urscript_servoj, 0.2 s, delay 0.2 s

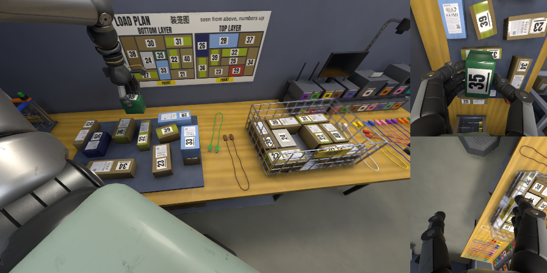R joints 165 38 -141 108 -84 51 75, 439 -305 395, 0 0 -100, 48 88 0, 126, tips 0 -75 145, 23 74 147, 0 74 147, -23 74 147. L joints -11 128 -1 95 -71 35 136, 435 563 254, 0 1 -100, -86 -52 -1, 44, tips 0 31 145, 23 -30 146, 0 -30 146, -23 -30 146. Torso joints 690. Base. Head 29 49. Camera 122 39 614, 58 32 -75, 48 -88 0
servoj([2.8759, 0.6710, -2.4608, 1.8864, -1.4593, 0.8848, 1.3121]) # right
rq_move(0) # right
set_thumb([0.000, -0.075, 0.145]) # right
set_index([0.023, 0.074, 0.147]) # right
set_middle([0.000, 0.074, 0.147]) # right
set_ring([-0.023, 0.074, 0.147]) # right
servoj([-0.2006, 2.2311, -0.0126, 1.6647, -1.2406, 0.6059, 2.3769]) # left
rq_move(166) # left
set_thumb([0.000, 0.031, 0.145]) # left
set_index([0.023, -0.030, 0.146]) # left
set_middle([0.000, -0.030, 0.146]) # left
set_ring([-0.023, -0.030, 0.146]) # left
set_torso([0.690])
set_base([0.000, 0.000, 0.0000])
set_head([0.5000, 0.8491])

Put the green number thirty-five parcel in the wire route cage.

servoj([2.8765, 0.6721, -2.4611, 1.8869, -1.4595, 0.8850, 1.3117]) # right
servoj([-0.2180, 2.2256, 0.0382, 1.6846, -1.2468, 0.5958, 2.5045]) # left
rq_move(196) # left
set_thumb([0.000, 0.018, 0.142]) # left
set_index([0.023, -0.022, 0.145]) # left
set_middle([0.000, -0.023, 0.145]) # left
set_ring([-0.023, -0.022, 0.145]) # left
set_base([0.000, 0.000, 0.0003])
